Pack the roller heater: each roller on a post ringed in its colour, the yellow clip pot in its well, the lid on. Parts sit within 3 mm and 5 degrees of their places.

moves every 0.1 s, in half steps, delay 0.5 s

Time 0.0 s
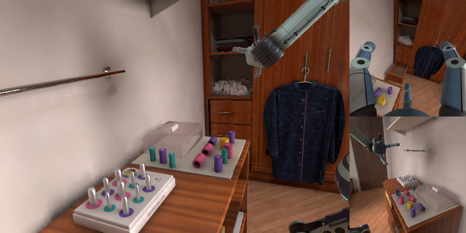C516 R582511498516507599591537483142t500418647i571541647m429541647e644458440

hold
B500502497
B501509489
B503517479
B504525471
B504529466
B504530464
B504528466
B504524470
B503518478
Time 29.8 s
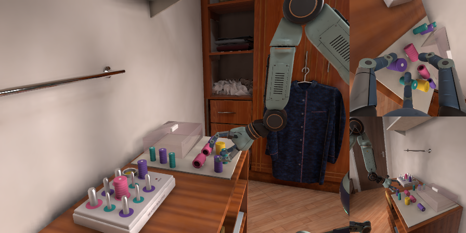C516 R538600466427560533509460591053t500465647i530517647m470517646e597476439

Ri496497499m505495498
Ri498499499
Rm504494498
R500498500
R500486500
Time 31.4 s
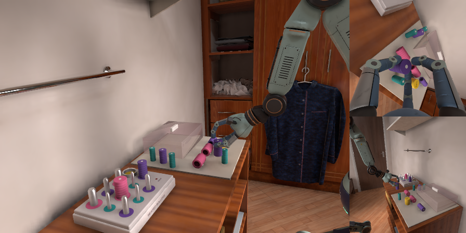C516 R537585466427560534509460591029t500476646i515509644m478513646e610467433

R458492474
R436488461500498500500
R422484452
R415482446
R414482445
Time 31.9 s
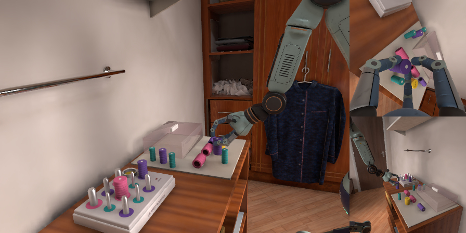C516 R535584465427560534509460591029t500476646i515509644m478513646e611467432

R415484446497498499500
R414484445
R415484446
R415486446
R414488445497498499500
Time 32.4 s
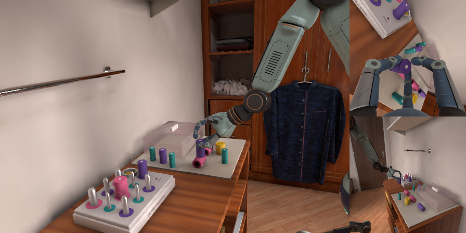C516 R517581454427560533508460591029t500476646i515509644m478513646e607468428

R415488446
R419492449
R424496451
R438500462
R457500472500498500500
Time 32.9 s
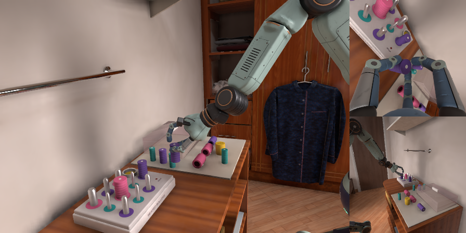C516 R493577439427561532507461592029t500476646i515509644m478513646e597473423

R477500485
hold
hold
hold
hold
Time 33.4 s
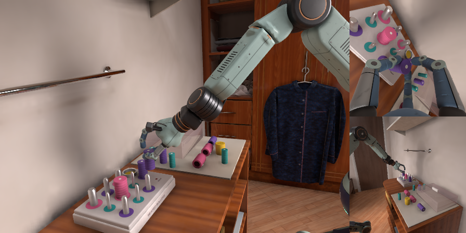C516 R473575426427562530506462592029t500476646i515509644m478513646e585483416

R500512500501500502500
R501526502
R501528502503500501500
R500524500
R500528500
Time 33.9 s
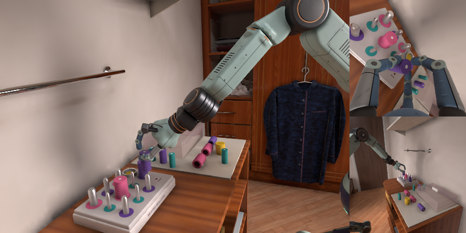C516 R472576425427562530506462592029t500476646i515509644m478513646e585483416

R500534500
R500544500
R500548500
R500542500
R500530500
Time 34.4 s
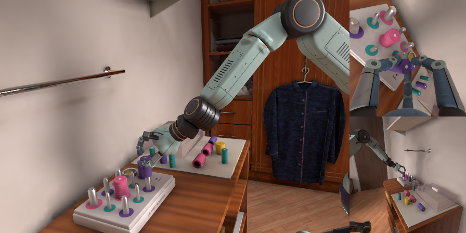C516 R472581425427561531506461592029t500476646i515509644m478513646e582486416

R500516500
hold
hold
Rt500503499m501496499
Rt500501500m501500500
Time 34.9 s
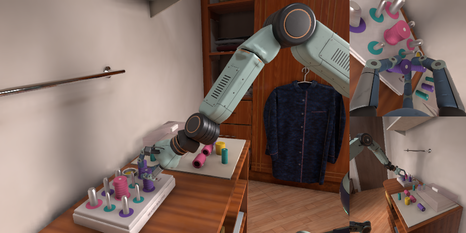C516 R472593425427561531506461592029t500476646i515509644m478513646e577492416

Rt500498500i502501500m498501500
Rt500495500i504502500m496502500
Rt500493500i508504501m494502500
Ri509505502
Ri508504502m498500500
Ri505503502
hold
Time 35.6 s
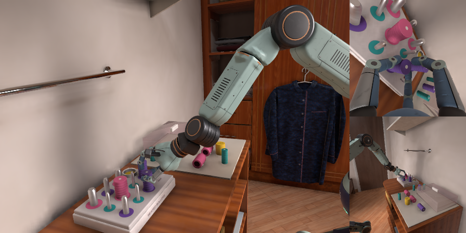C516 R472594425427561531506461592030t500475646i515509643m478515646e576493415

Ri502501501
hold
hold
R500472500
R507446505
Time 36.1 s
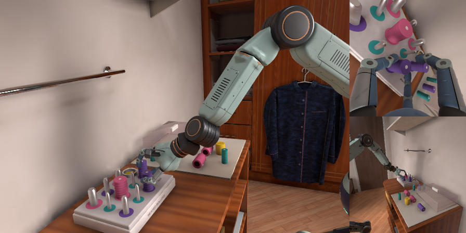C516 R472594425427561531506461592046t500469646i526515646m472516646e576493415

R531442531
R555458557t500493500i506504500m495503500
R571476574499502503500t500491500i508505500m493505500
R574492577m493504500
R577502578
R577508578503500501500
R575512579
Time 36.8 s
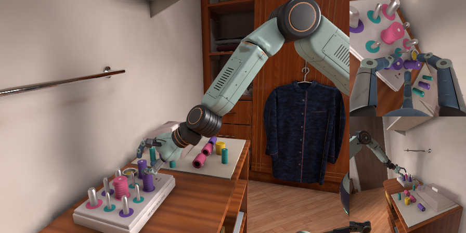C516 R476584430427560531506461592047t500468646i527516647m472516646e585483419

R575514579501502502500
R578514580
R576516576
R577516578501502502500
R574518577
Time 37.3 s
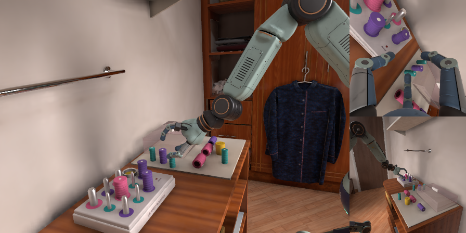C516 R497583451426559532507460591065t500460646i535520647m465520646e595476428

R573520575
R574522577501502502500
R574522577
R574522577
R570522572
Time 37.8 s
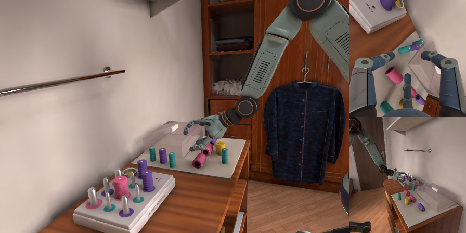C516 R518587472425557533509460591065t500460646i535520647m465520646e601474438

R568524569501502502500
R555522555
R538518539
R519510520502500499500
hold
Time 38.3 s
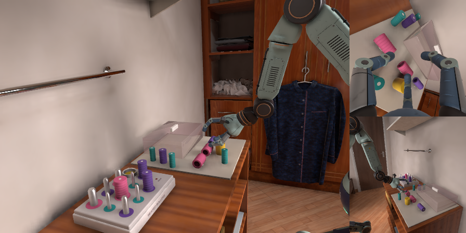C516 R537593491425557533510460591065t500460646i535520647m465520646e604476448

hold
hold
R492510511
R487520520
R488528517
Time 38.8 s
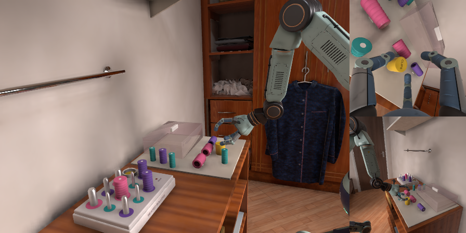C516 R549598504424556534511459591065t500460646i535520647m465520646e607480459

R489528510t500505500i495497500m505497500
R493526504t500511500i490494500m510494500
R496520502t500505500i496498500m504498500
R500510500t500504500i495497499m505497499
Rt500505498i493496497m507496497
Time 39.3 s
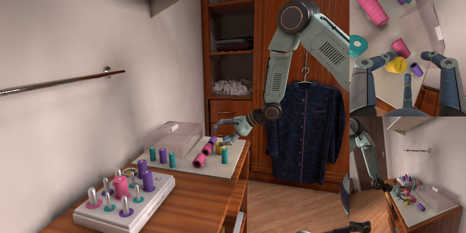C516 R548601507424556534511459590065t500460646i535520647m465520646e604483462

hold
Rt500507498i493496498m508495498
Rt500506499m506494499
hold
Rm505492498
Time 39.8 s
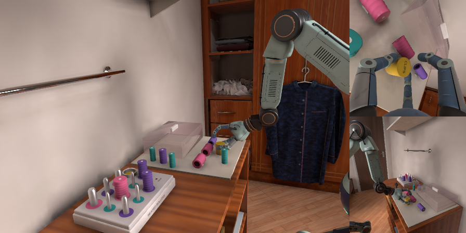C516 R546606508424556534511459590051t500467646i529517646m471517646e602487465

R500488500
R500470500
R500450500
R500434500
R500430500
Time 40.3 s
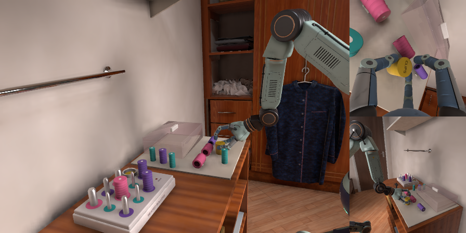C516 R547606507424556534511459590041t500469646i520512644m474518646e602487465

R500436500
R500460500
R498486501
hold
hold
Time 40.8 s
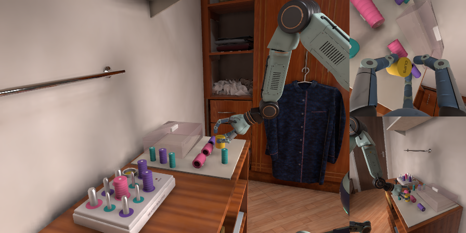C516 R547596507424556534511459590041t500468646i520511644m474517646e607479459

R479498486
R455494473500502500500
R434490462m505492497
R420488453500502500500
R414488449500502500500
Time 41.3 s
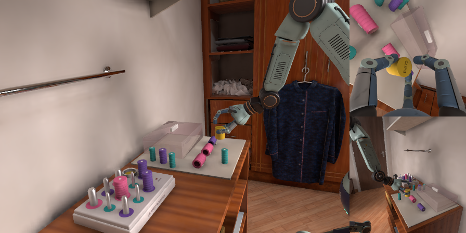C516 R546587508425556534511459590041t500468646i520511644m474517646e611474453

R414488449500504500500
R411488448498504501500
R412488450m504492498
R412488450501502502500
R414488449501504502500
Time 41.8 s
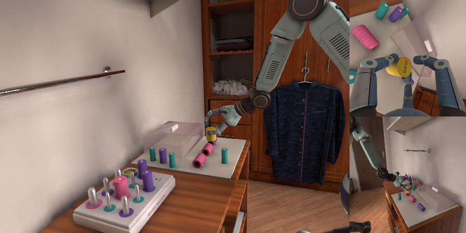C516 R533585500425556536512459590041t500468646i520511644m474516646e607473447

R414490449498504501500
R412490450498504501500
R412490450498504501500
R414490449498504501500
R414492449501504502500
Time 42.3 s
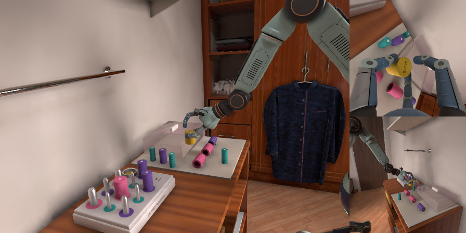C516 R507581485426555538516459590041t500468646i520511644m473516646e597476439

R413494447501504502500
R411494448498504501500
R412494450
R418498452500502500500
R424500455500502500500
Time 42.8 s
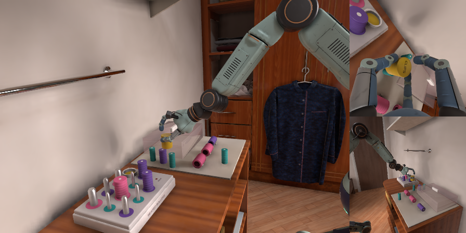C516 R485579472427556540519461590041t500468646i520511644m473516646e589481434

R439502463
R456502475501502502500
R476500487
hold
hold
